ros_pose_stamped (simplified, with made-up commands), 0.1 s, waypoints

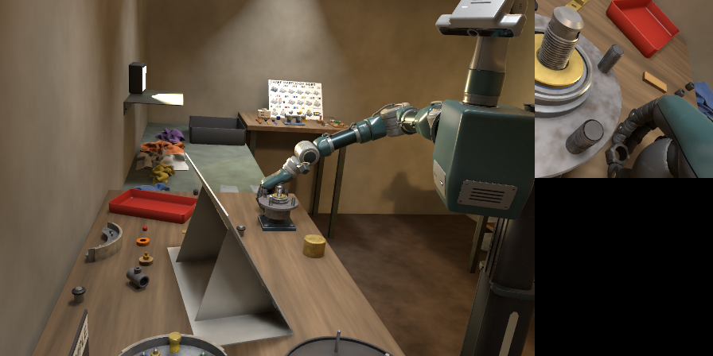R 536 -374 15, 1 1 -100, 97 23 1, 17, tips 15 30 124, 24 64 125, 6 61 125, -10 40 61, -21 40 55. Base. Camera 342 1030 555, 14 -95 -29, -98 -17 8
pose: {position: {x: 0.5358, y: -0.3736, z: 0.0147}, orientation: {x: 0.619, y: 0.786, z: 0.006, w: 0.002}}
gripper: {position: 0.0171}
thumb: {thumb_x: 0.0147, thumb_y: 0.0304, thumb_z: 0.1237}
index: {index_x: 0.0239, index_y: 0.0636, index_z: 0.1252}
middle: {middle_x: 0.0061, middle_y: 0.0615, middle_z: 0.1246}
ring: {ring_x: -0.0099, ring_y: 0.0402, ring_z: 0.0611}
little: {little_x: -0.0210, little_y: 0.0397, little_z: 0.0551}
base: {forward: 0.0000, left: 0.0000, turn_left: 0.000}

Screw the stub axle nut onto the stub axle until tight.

pose: {position: {x: 0.5363, y: -0.3737, z: 0.0159}, orientation: {x: 0.619, y: 0.786, z: 0.006, w: 0.002}}
gripper: {position: 0.0022}
thumb: {thumb_x: 0.0158, thumb_y: 0.0408, thumb_z: 0.1208}
index: {index_x: 0.0229, index_y: 0.0568, index_z: 0.1232}
middle: {middle_x: 0.0060, middle_y: 0.0576, middle_z: 0.1234}
ring: {ring_x: -0.0100, ring_y: 0.0402, ring_z: 0.0588}
little: {little_x: -0.0209, little_y: 0.0398, little_z: 0.0536}
base: {forward: 0.0000, left: -0.0001, turn_left: 0.000}
